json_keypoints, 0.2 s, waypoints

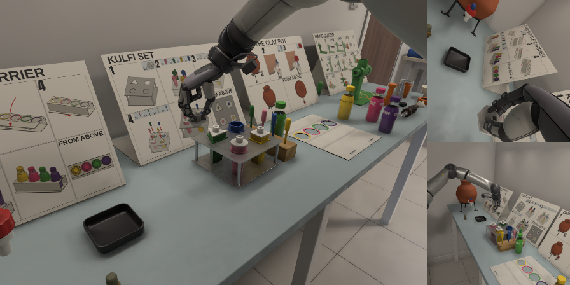R 520 -414 169, 0 0 -100, 97 24 0, 9, tips 13 26 104, 20 46 105, 6 50 105, -9 36 47. Base. Camera 392 146 399, 14 -88 -46, -99 -17 2
{"arm": {"points": [520.6, -413.8, 288.7, 506.1, -417.5, 168.7, 534.7, -410.4, 168.6], "thumb": [12.8, 25.8, 103.8], "index": [20.4, 46.2, 105.1], "middle": [5.8, 49.6, 105.1], "ring": [-8.7, 36.2, 46.8]}, "base": [0.0, 0.0, 0.000]}

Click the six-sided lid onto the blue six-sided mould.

{"arm": {"points": [519.9, -413.7, 289.3, 510.2, -416.4, 169.3, 529.6, -411.5, 169.3], "thumb": [13.8, 35.9, 100.9], "index": [19.1, 41.1, 103.2], "middle": [4.6, 44.4, 102.1], "ring": [-8.7, 35.4, 47.4]}, "base": [-10.2, -49.4, -0.066]}
